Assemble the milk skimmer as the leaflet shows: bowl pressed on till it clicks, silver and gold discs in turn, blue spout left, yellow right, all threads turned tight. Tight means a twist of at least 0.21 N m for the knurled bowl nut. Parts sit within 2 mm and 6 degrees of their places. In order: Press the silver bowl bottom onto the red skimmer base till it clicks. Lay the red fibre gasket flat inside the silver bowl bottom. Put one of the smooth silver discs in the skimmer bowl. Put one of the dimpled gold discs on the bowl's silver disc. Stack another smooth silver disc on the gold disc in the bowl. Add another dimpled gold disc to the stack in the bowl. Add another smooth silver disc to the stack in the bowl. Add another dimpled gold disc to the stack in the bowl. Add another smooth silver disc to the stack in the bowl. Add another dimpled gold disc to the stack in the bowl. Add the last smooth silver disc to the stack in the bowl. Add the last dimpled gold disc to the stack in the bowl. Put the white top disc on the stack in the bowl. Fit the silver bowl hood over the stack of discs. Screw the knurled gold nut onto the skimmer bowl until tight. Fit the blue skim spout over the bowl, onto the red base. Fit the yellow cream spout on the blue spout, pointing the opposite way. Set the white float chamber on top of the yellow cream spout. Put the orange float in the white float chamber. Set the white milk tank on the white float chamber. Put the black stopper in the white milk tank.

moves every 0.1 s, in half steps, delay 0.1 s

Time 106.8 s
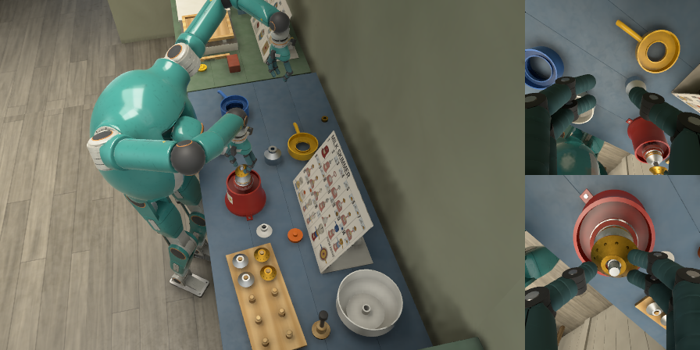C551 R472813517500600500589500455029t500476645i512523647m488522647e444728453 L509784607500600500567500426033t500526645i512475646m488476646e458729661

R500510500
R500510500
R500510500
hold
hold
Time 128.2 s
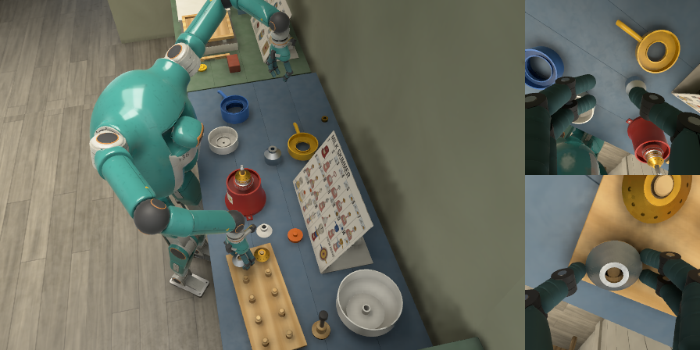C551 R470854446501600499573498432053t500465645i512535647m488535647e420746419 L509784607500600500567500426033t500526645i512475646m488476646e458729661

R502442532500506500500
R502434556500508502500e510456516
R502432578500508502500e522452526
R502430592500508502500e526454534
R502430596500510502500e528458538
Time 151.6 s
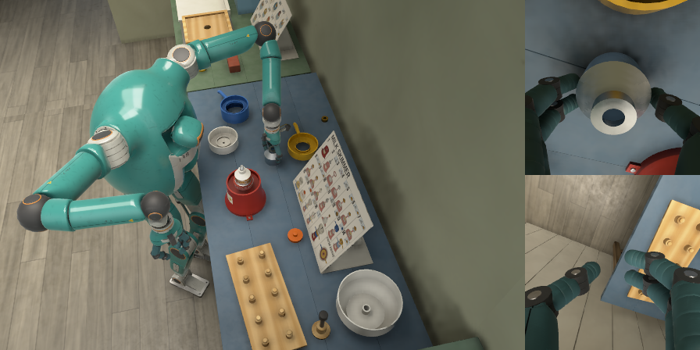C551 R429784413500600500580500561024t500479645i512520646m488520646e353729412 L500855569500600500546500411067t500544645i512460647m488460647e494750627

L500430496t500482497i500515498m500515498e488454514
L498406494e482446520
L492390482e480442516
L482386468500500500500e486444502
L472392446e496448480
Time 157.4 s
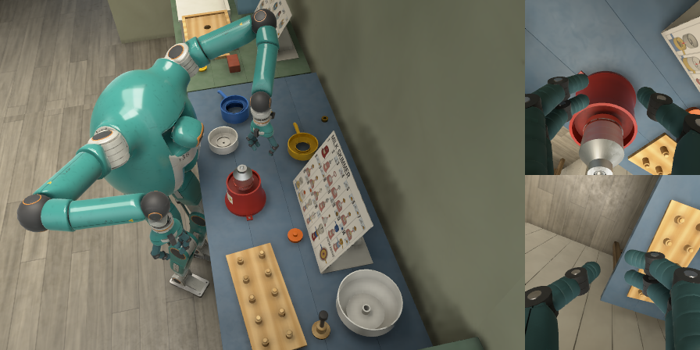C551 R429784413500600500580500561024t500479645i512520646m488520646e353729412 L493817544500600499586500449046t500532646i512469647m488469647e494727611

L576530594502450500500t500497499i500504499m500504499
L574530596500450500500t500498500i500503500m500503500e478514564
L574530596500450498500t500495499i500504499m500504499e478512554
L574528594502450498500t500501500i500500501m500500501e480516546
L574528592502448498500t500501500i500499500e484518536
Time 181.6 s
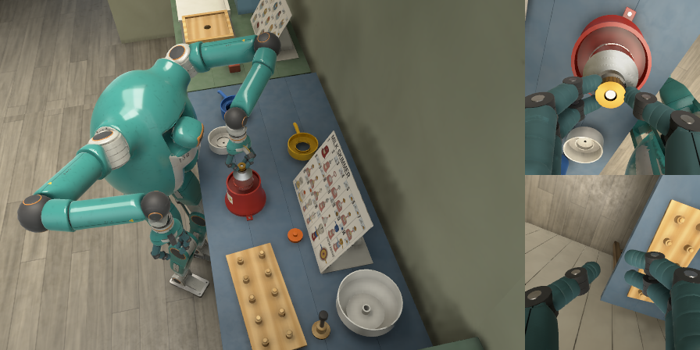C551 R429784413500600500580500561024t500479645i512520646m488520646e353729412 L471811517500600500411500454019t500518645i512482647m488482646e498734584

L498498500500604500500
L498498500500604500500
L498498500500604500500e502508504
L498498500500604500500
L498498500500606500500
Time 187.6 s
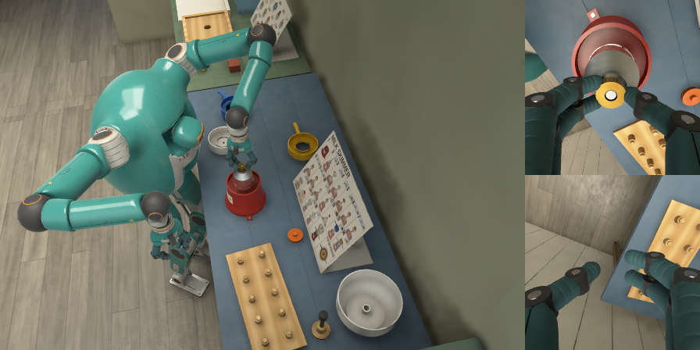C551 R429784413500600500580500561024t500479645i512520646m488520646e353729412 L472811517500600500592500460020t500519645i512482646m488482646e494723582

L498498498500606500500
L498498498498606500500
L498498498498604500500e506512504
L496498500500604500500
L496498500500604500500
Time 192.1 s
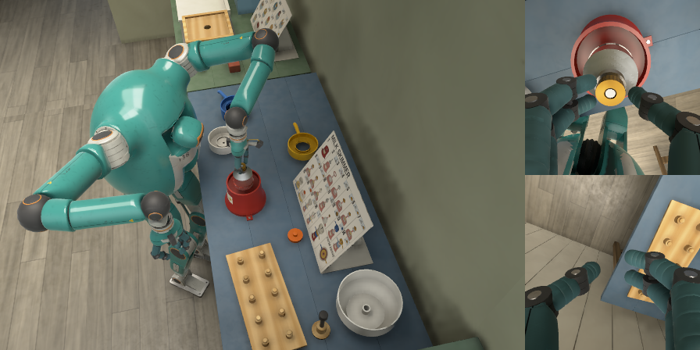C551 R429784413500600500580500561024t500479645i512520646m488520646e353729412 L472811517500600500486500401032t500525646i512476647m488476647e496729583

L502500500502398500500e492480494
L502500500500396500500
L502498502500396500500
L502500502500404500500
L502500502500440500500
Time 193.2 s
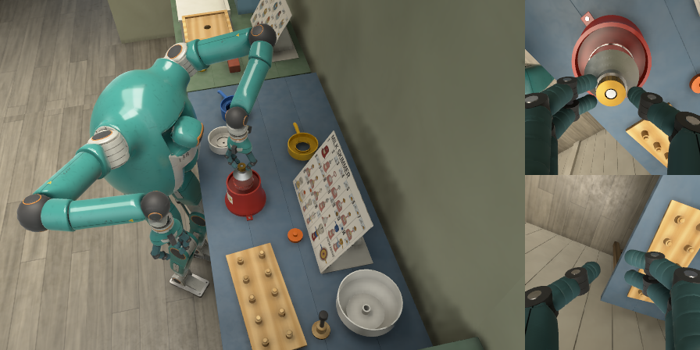C551 R429784413500600500580500561024t500479645i512520646m488520646e353729412 L472811517500600500589500454028t500523645i512478647m488478647e494724582

L500500500500506500500t500495500i500505500m500506500
L500500500500542500500t500501500i500505500m500501500e502502500
L498500500500582500500t500495498i500503499m500504498
L498500500500602500500t500485494i500510496m500511496
L500500498500604500500t500475489i500517493m500517493
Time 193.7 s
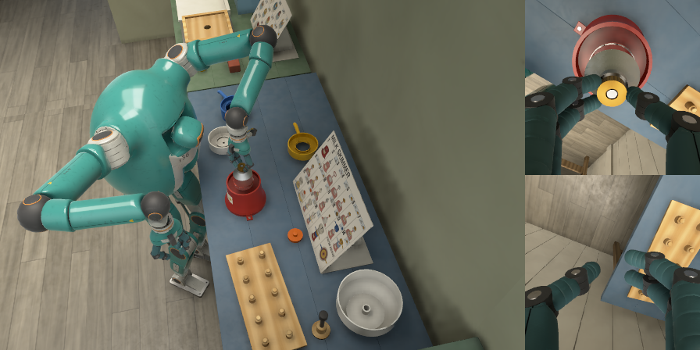C551 R429784413500600500580500561024t500479645i512520646m488520646e353729412 L472811517500600500563500423022t500521646i512481647m488482646e495725582

L500500498500604500500t500475488i500519492m500518493e504514502
L498500500500604500500i500519492m500519492
L498500500498604500500
L498498502498604500500
L498498502500604500500e504508502
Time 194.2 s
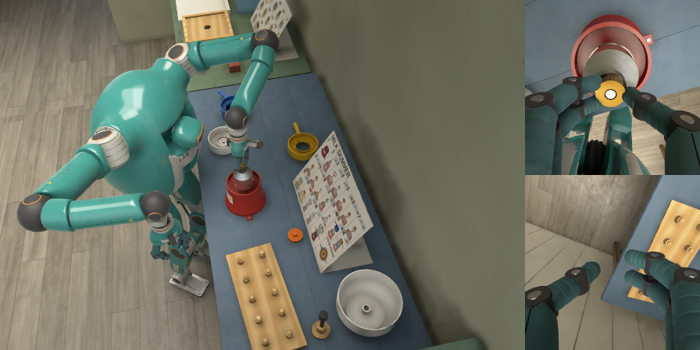C551 R429784413500600500580500561024t500479645i512520646m488520646e353729412 L472811517500600500472500404018t500518645i512482646m488483646e497730583

L498498500500604500500
L498498502500604500500
L498498502498604500500
L498498502498604500500e502508504
L498498502500602500500
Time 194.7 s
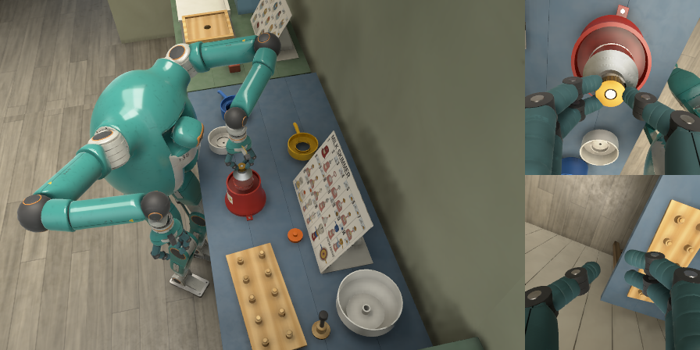C551 R429784413500600500580500561024t500479645i512520646m488520646e353729412 L471811517500600500405500469018t500518645i512482646m488483646e498734584

L498498502500584500500
L498498500500562502500
L498498500500552502500
L498498500500552500500
L498498500500552500500
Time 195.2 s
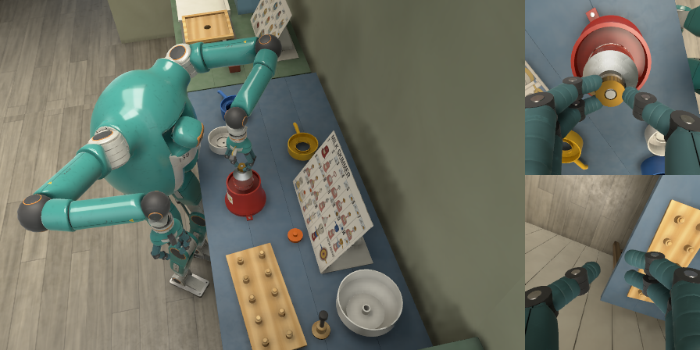C551 R429784413500600500580500561024t500479645i512520646m488520646e353729412 L472811518500600500406500535018t500518645i512482646m488483646e499736585

L498498500500550500500e500500502
L498498502498550500500
L498498500498552500500
L498498500500552502500
L498498500500552502500
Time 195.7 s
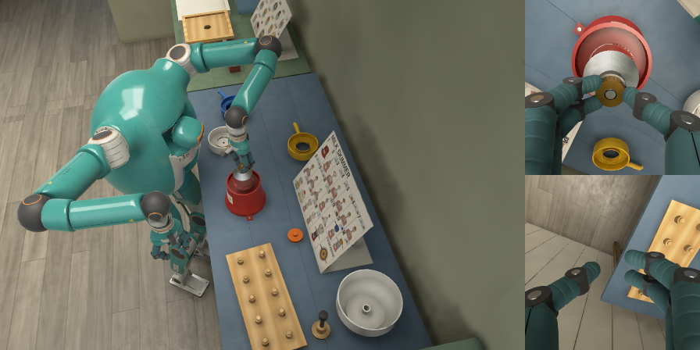C551 R429784413500600500580500561024t500479645i512520646m488520646e353729412 L472811518500600500433501574018t500518645i512482646m488483646e499737585

L498498500500550500500
L498498500500550500500
L498498500500552500500e500498500
L498498500500550500500
L498498500500538500500
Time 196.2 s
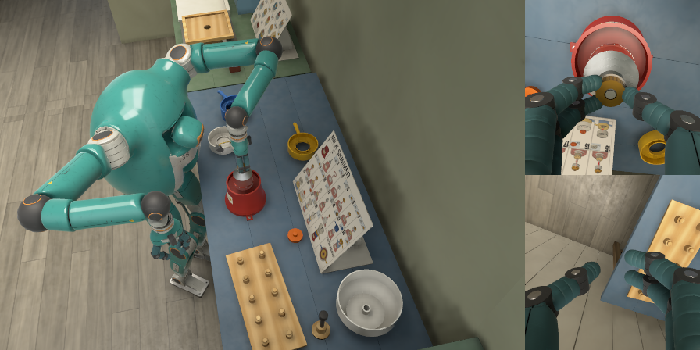C551 R429784413500600500580500561024t500479645i512520646m488520646e353729412 L472811518500600500474500597018t500518645i512482646m488483646e499739586

L498498500500526500500
L498498500500518500500
L498500500500494500500
hold
hold
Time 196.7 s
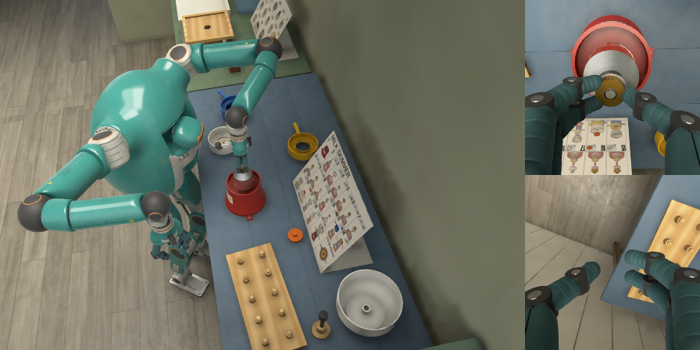C551 R429784413500600500580500561024t500479645i512520646m488520646e353729412 L472811518500600500486501599018t500518645i512482646m488483646e499739586

hold
hold
L500500500500510500500t500477489i500520491
L500500500500520500500
L500500500500516500500
hold
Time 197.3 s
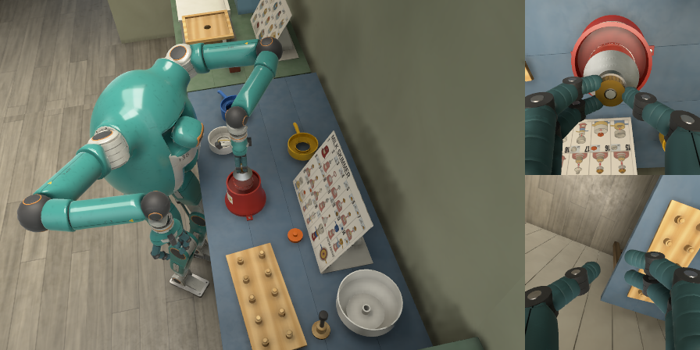C551 R429784413500600500580500561024t500479645i512520646m488520646e353729412 L472811518500600499494501600018t500518645i512482646m488484646e500740586

hold
L498500500500508500500
L498500500500512500500t500475488i500522491m500519492
hold
hold
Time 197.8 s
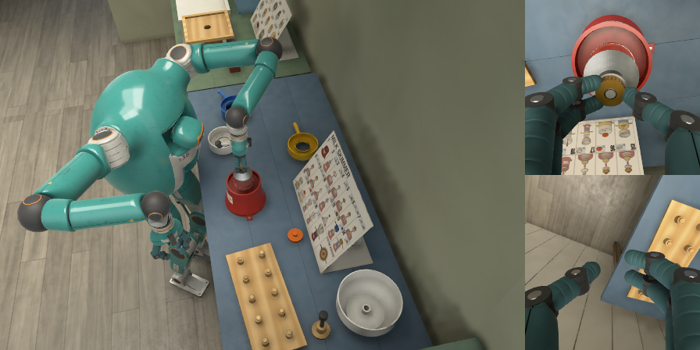C551 R429784413500600500580500561024t500479645i512520646m488520646e353729412 L472811518500600499499501600018t500518645i512482646m488484646e500740586

L498498500t500481492i500517494m500515495
Lt500493498i500506499m500505499
Lt500501500i500499500m500499500
L498498500t500502500i500498500m500498500
Lt500503499i500497499m500497499
L498496500t500503499i500497499m500496499
L498486500t500508500i500493500m500491500
L500474500m500490501
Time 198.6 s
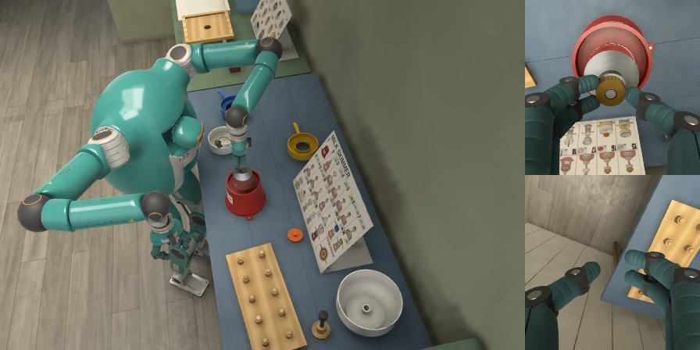C551 R429784413500600500580500561024t500479645i512520646m488520646e353729412 L472811518500600499500501600026t500522644i512479646m488479646e500740586

L502464500m500493501
L502462500m500498500
L500464500
L502468500m500501500
L500482500
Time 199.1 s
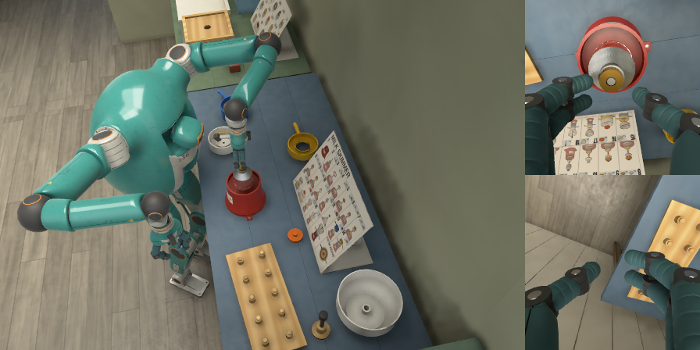C551 R429784413500600500580500561024t500479645i512520646m488520646e353729412 L472802518500600499500501600039t500528645i512473646m488472646e499735587

hold
L500500500
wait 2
B500500501
B500496507
B500489519
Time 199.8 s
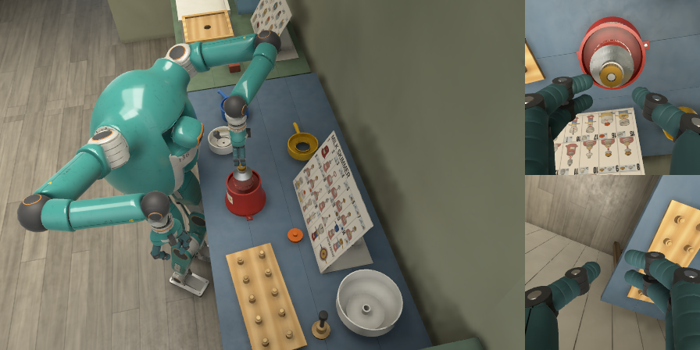C551 R429784413500600500580500561024t500479645i512520646m488520646e353729412 L472800518500600499500501600039t500529645i512473646m488472647e498734587

B500481532
B500474543
B500470550
B500468554
B500468554
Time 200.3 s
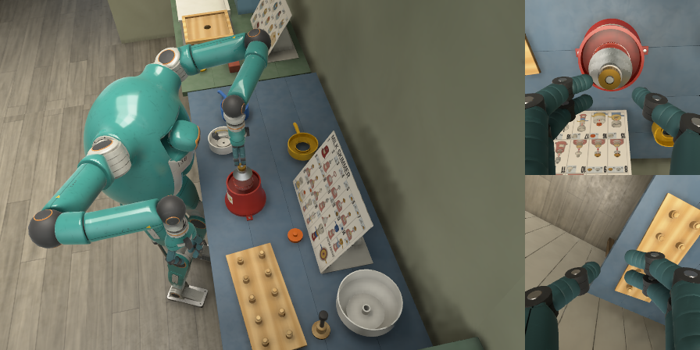C551 R441784409500600500571500570024t500479645i512520646m488520646e366729398 L471800518500600499487501599039t500529645i512473646m488472647e488734590

B500471550
B500476542
B500482531
B500490519
hold
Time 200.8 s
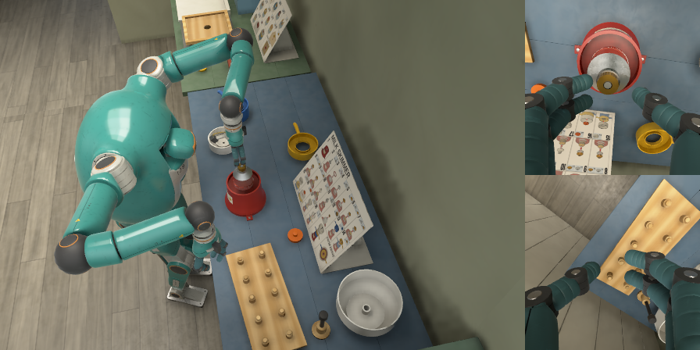C551 R458785405500600500558500581024t500479645i512520646m488520646e386729382 L468800518501600500470501596039t500529645i512473646m488472647e473734593

hold
hold
hold
hold
hold
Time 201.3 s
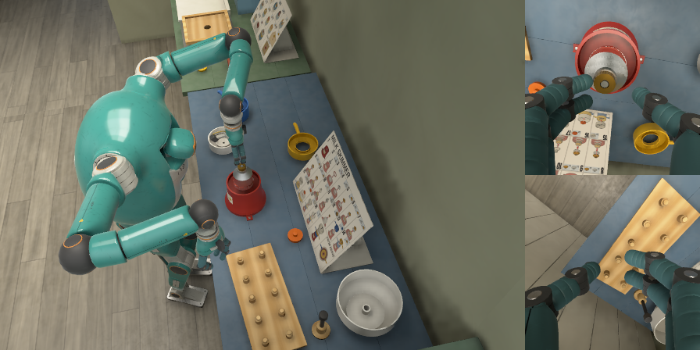C551 R459784406500600500557500582024t500479645i512520646m488520646e388729382 L468800519501600500469501595039t500529645i512473646m488472647e472734593

hold
Lt500501501i500499500
Lt500509502i500491501m500492501
Lt500531502i500469502m500469502
Lt500555492i500449495m500444493
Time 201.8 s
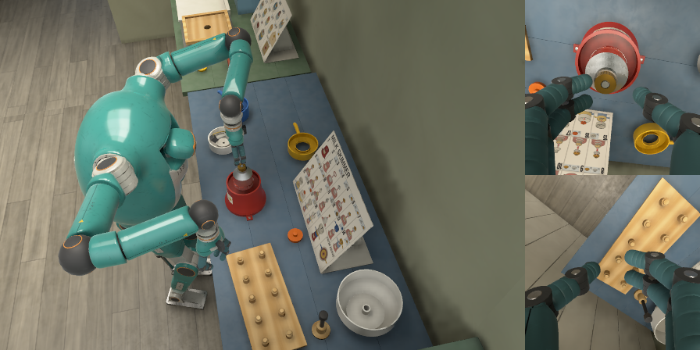C551 R459784406500600500557500582024t500479645i512520646m488520646e388729381 L468800519501600500469501595043t500531646i512471647m488471647e472734593

Lt500561481i500438483m500441484
Lt500545479i500455482m500453480
Lt500523484i500473484
Lt500509492m500489492
Li500495496
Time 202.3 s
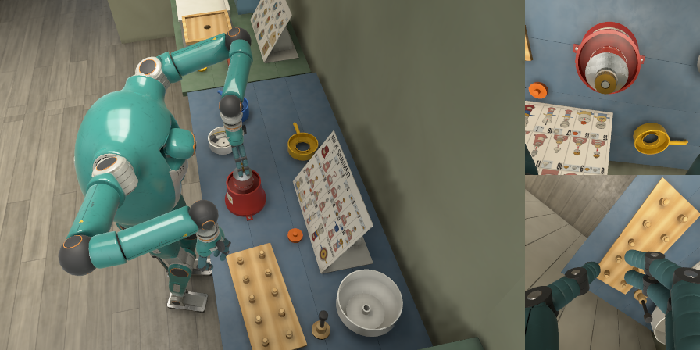C551 R459784406500600500557500582024t500479645i512520646m488520646e388729381 L468800519501600500469501595126t500596631i512403633m488400631e472734593

Lt500507494
Lt500502497
L504486506500496500500
L510470516500488500500
L518476548500474500500
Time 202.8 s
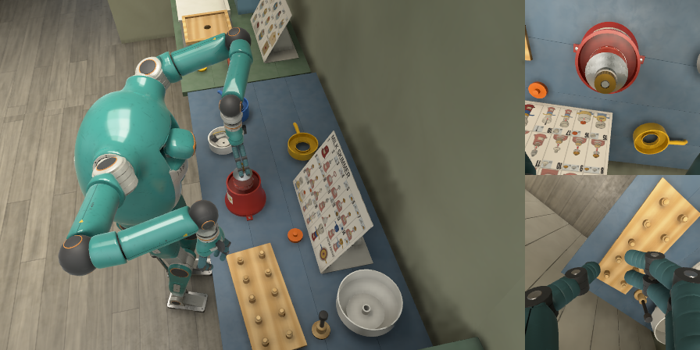C551 R459784406500600500557500582024t500479645i512520646m488520646e388729381 L469799519500600500468501595126t500601626i512398629m488398629e472733593

L522498584500462500500t500498502i500503502m500503502
L518518610500454502500t500490510i500512508m500512508
L512528622500448502500t500488511i500513509m500513508e446506610
L506534626500446500500t500488510i500512508m500511507e432504610
L500536624502446500500t500485510i500510506m500509506
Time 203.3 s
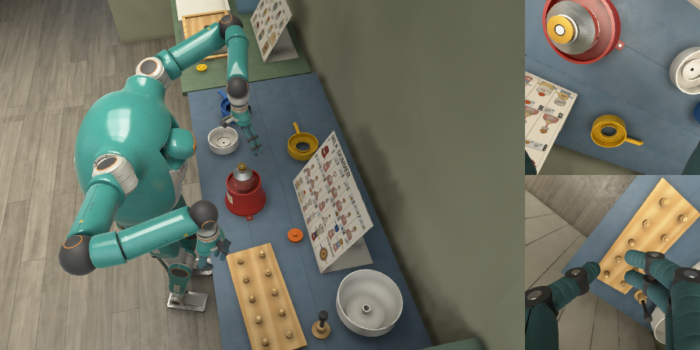C551 R459784406500600500557500582024t500479645i512520646m488520646e388729381 L473799542500600499437501577126t500594633i512407635m488407635e463733616

L496536624502446500500t500493505i500509505m500507505
L494538624502446500500t500494504i500507504m500507504
L492538624500448500500t500496502i500505503m500507504
L490540624500448500500i500504503m500506504
L486540624502448500500i500503502m500504502
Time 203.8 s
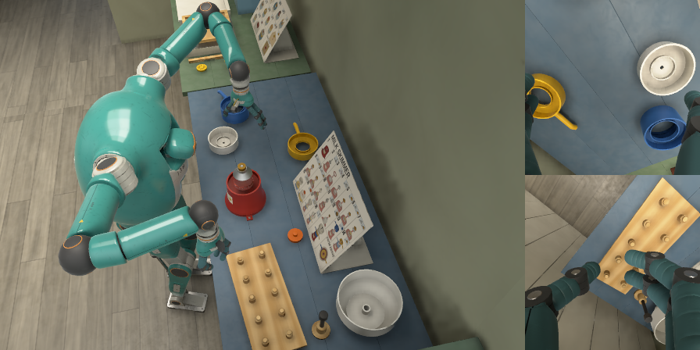C551 R459784406500600500557500582024t500479645i512520646m488520646e388729381 L472809576501600499407501536126t500581642i512419642m488418642e439736641

L482540624502446502500t500495502i500503501m500504501
L480540622500446500500t500501500m500501501
L478540620500446500500t500497501i500504502m500504502
L474540622502446500500t500490503i500509504m500510504
L470542618502448500500t500501499i500499500m500499499
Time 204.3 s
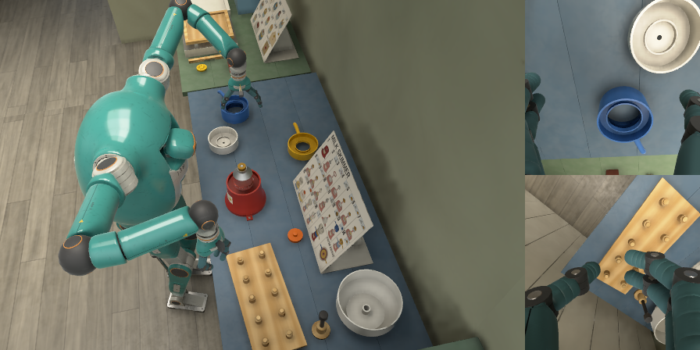C551 R459784406500600500557500582024t500479645i512520646m488520646e388729381 L468820609500600499401500486126t500578644i512423644m488423645e413735652

L466544610502450500500m500496498
L462544598502454500500
L466542570500462500500t500503499
L472538540500472500500
L484526518502484500500
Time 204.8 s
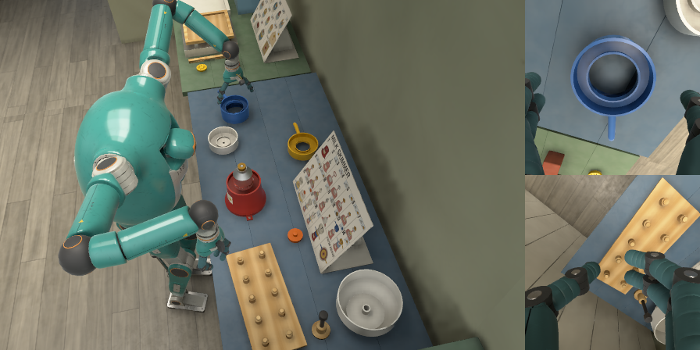C551 R459784406500600500557500582024t500479645i512520646m488520646e388729381 L459832636500600499416500445126t500579643i512423644m488422644e400732653

L494510506
hold
L500498500500500500500
hold
L500500500
L500516498
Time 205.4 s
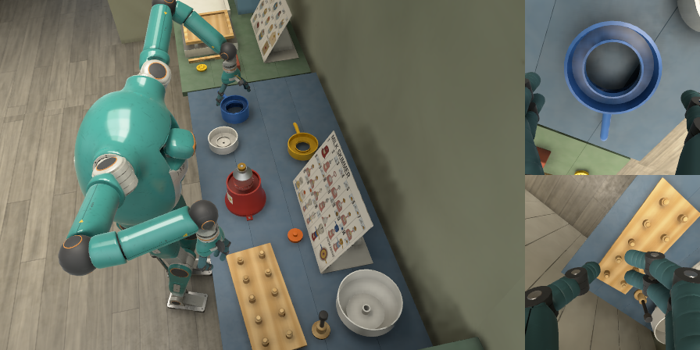C551 R459784406500600500557500582024t500479645i512520646m488520646e388729381 L457835638500600500421500439126t500579643i512422644m488422644e399732653

L502532496
L502540496
L502542498
L500538498
L498534498t500495503i500501501m500501501
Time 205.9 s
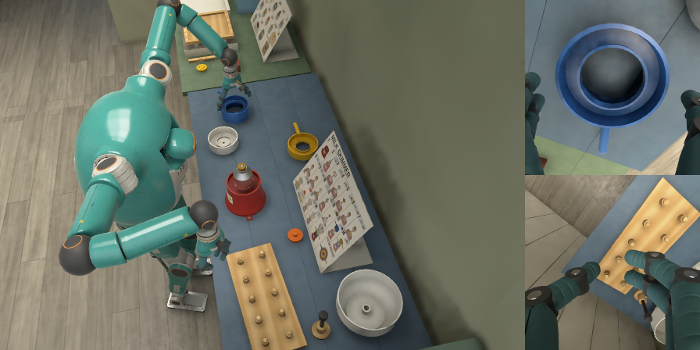C551 R459784406500600500557500582024t500479645i512520646m488520646e388729381 L457843638500600500421500439126t500579643i512422644m488422644e404735654

L500522500t500493502i500503502m500503502
L500510500i500504502m500504502
L500502500i500505502m500505502
Li500505501m500505501
Lt500496500i500506500m500506500
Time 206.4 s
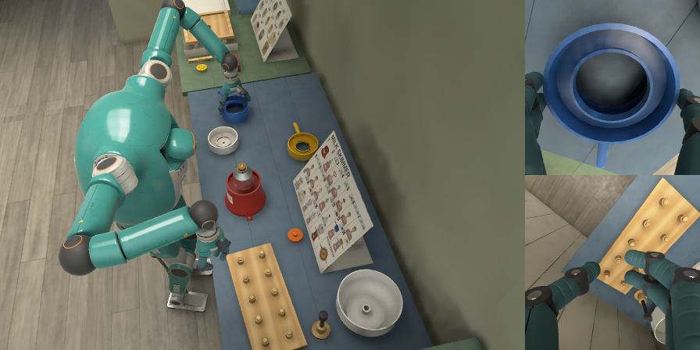C551 R459784406500600500557500582024t500479645i512520646m488520646e388729381 L457848638500600500421500439126t500572645i512425646m488425646e407737654

Li500505500m500505500
Lt500498501i500501500m500501500
Lt500491504i500506503m500506503
Lt500482505i500512504m500513504
L502484498t500478505i500517505m500517505
L504466498500502500500i500516504
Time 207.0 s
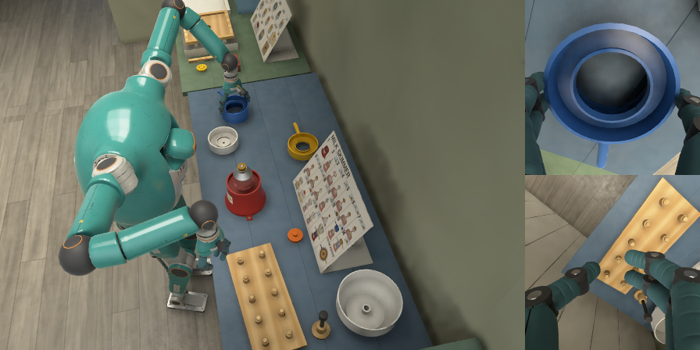C551 R459784406500600500557500582024t500479645i512520646m488520646e388729381 L457848638500600500421500439123t500570646i512430647m488430647e407737654

L514446486500504500500i500517504m500517504
L524430468500506500500
L534426440500508500500i500516503
L538432418500508500500
L536438402500508500500
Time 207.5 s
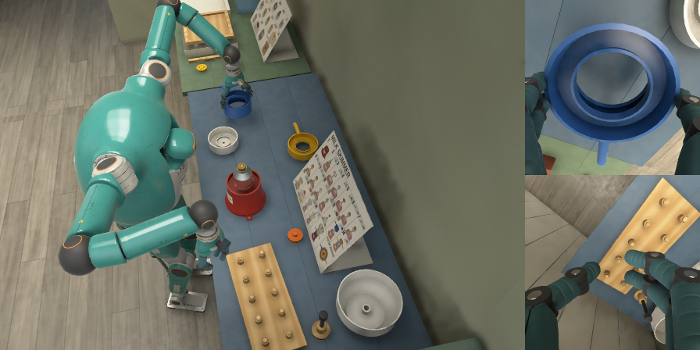C551 R459784406500600500557500582024t500479645i512520646m488520646e388729381 L462833630500600500418500443122t500570646i512431647m488431647e404733653

L532442396500510500500
L528444392500510500500
L526446390500510502500
L524448390498510502500e582506476
L522450388498510500500e586502468
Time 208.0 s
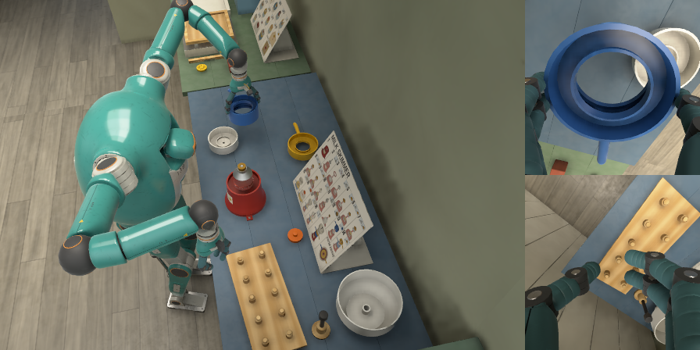C551 R459784406500600500557500582024t500479645i512520646m488520646e388729381 L470817603500600501413500450122t500570646i512431647m488431647e419737651

L518450388500508500500
L514452388500508500500
L514454386498510500500
L512452386498510500500
L510454386500510500500e586486420
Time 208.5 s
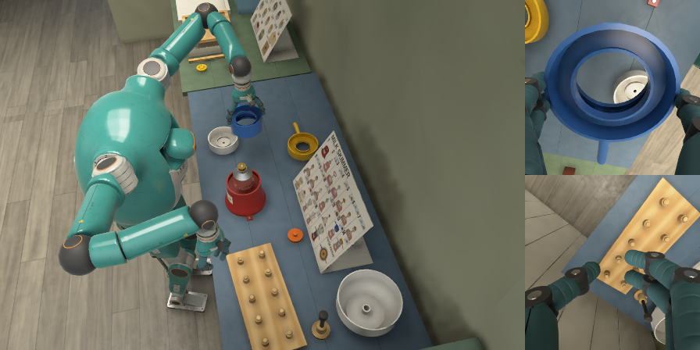C551 R459784406500600500557500582024t500479645i512520646m488520646e388729381 L474804572500600500409500458122t500570646i512431647m488431647e443738639

L508454384500510500500e580480410
L504456384500510500500e572480404
L502458384500510500500e562480400
L496464384500510500500e554482394
L490470382498510500500e544482392
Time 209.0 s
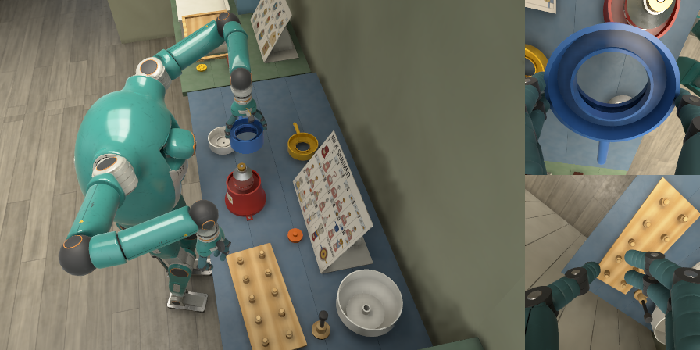C551 R459784406500600500557500582024t500479645i512520646m488520646e388729381 L476792541500600501406500467122t500570646i512431647m488431647e464733614

L484496400498508500500
L480524424500506500500
L484544456500506500500
L492552484
L498552498
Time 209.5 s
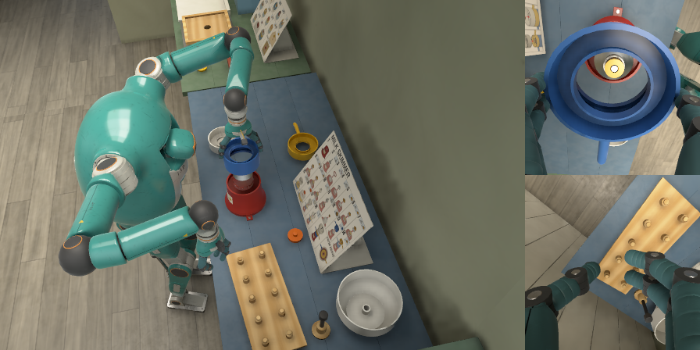C551 R459784406500600500557500582024t500479645i512520646m488520646e388729381 L472794518500600501404500474122t500570646i512431647m488431647e472733591

L500546502
L498530500
hold
L500500500
hold
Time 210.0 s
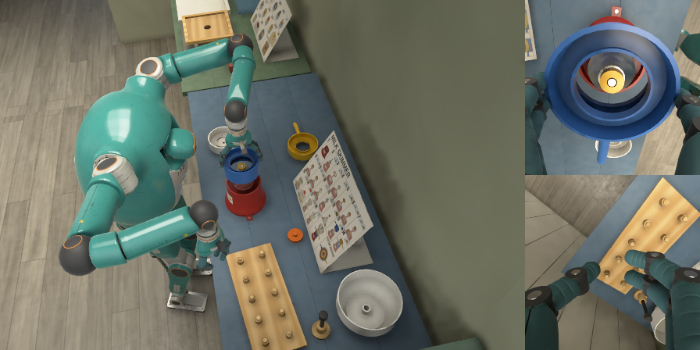C551 R459784406500600500557500582024t500479645i512520646m488520646e388729381 L472804517500600500403500474122t500570646i512431647m488431647e474739591

hold
L500512502
L500528502
L500536502
L500536502
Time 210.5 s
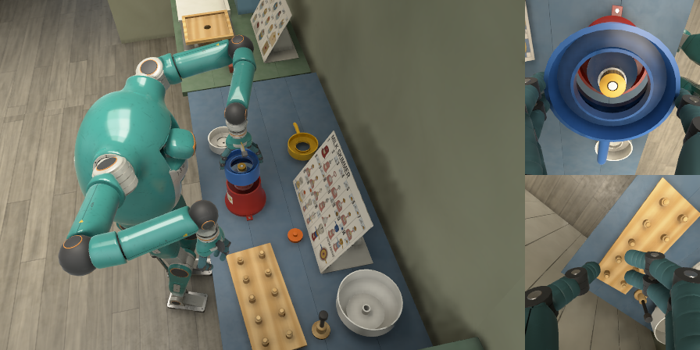C551 R459784406500600500557500582024t500479645i512520646m488520646e388729381 L472807518500600500403500474122t500570646i512431647m488431647e474741591

L500524500
L500510500
hold
hold
hold
L500500498502500500500
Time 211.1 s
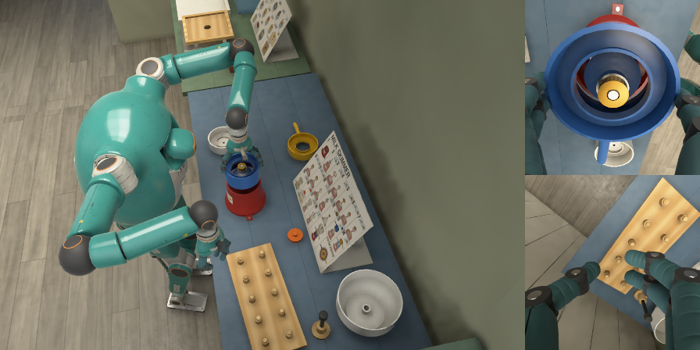C551 R459784406500600500557500582024t500479645i512520646m488520646e388729381 L472812518500600500403500474122t500570646i512431647m488431647e475744591

L498504494506500502500
L498506494506500502500
L500508496504500502500t500480504i500517504
L502508500502500500500
L500510500
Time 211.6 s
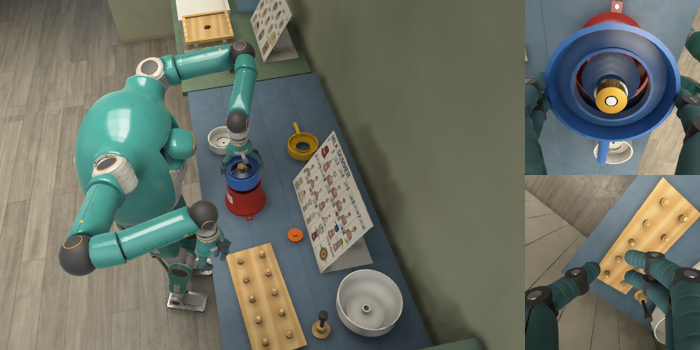C551 R459784406500600500557500582024t500479645i512520646m488520646e388729381 L472813517499600504403500474122t500570646i512431647m488431647e475744588

L498510500
L500510500e500498498
L500508500
L500508500
L500510500
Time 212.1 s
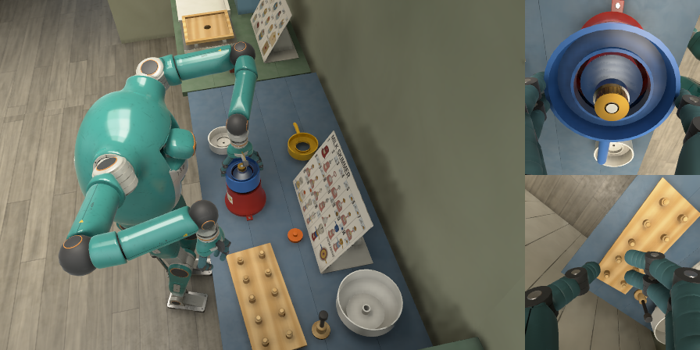C551 R459784406500600500557500582024t500479645i512520646m488520646e388729381 L472816517499600504403500474122t500570646i512431647m488431647e475745588

L500510500
L500508500
L500508500
L500508500
L500510500
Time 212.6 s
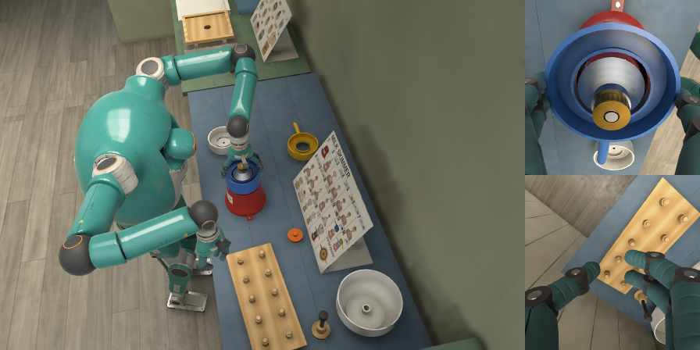C551 R459784406500600500557500582024t500479645i512520646m488520646e388729381 L472819517499600504403500474122t500570646i512431647m488431647e476747588

hold
hold
L500500500
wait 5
Lt500489502i500509502m500509502
L500498500t500499500i500501500m500501500
Lt500501500i500499500m500499500
L500494500
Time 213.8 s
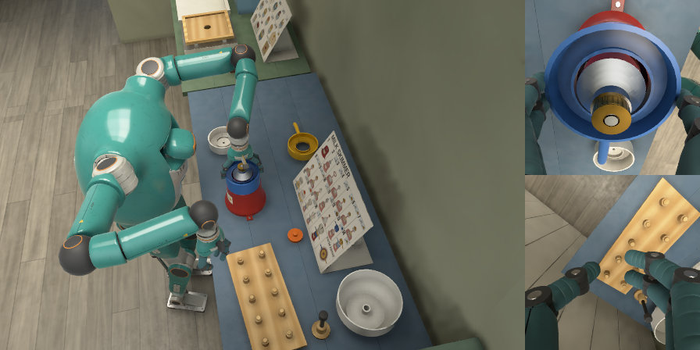C551 R459784406500600500557500582024t500479645i512520646m488520646e388729381 L472820517499600504403500474124t500572645i512430647m488430647e476747588

L500478500t500500501i500499501m500499501
L502458502500498500500t500501501i500498501m500498500
L512436512500494500500t500507498i500494498m500494498
L526428526500492500500i500494497
L550450554498492500500m500495498
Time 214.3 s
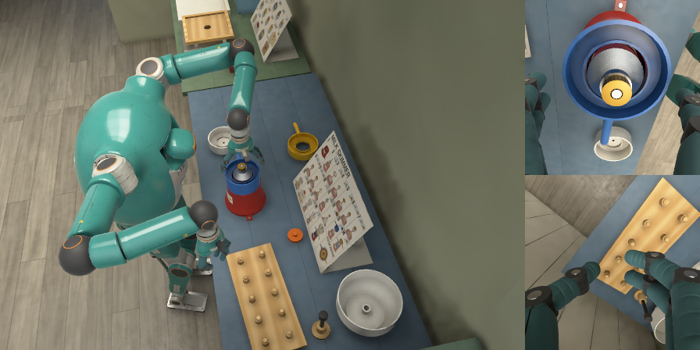C551 R459784406500600500557500582024t500479645i512520646m488520646e388729381 L473809519499600504404500471126t500576645i512426646m488426646e475742589

L570482576498492500500
L580510588500490500500
L584524590500490498500
L582534588500490498500
L580538586500490500500e482516544
